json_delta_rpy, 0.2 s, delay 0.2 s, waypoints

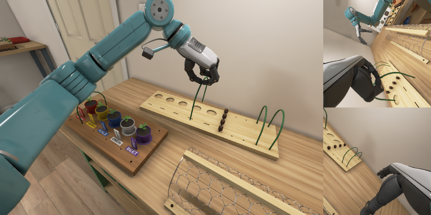R 502 -308 239, 0 0 -100, 100 0 0, 96, tips 15 -12 123, 21 106 124, 4 106 125. L 598 100 221, 34 -14 -93, 10 99 -11, 0, tips 18 -38 106, 20 -52 108, 7 -44 64. Base. Head 27 37. Camera 206 40 418, 71 37 -61, 46 -89 0

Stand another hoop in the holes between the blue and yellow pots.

{"right": {"position": {"x": 0.2, "y": 0.1, "z": -0.6}, "rotation": {"roll": 0.0, "pitch": 0.0, "yaw": -0.1}}, "left": {"position": {"x": -21.4, "y": 49.8, "z": 1.0}, "rotation": {"roll": -0.4, "pitch": 0.5, "yaw": 0.7}, "thumb": {"thumb_x": 0.0, "thumb_y": -5.0, "thumb_z": -2.0}, "index": {"index_x": 0.0, "index_y": 4.8, "index_z": -2.1}, "middle": {"middle_x": 0.0, "middle_y": 0.4, "middle_z": -0.4}}, "head": {"pan": -0.1, "tilt": 0.1}}
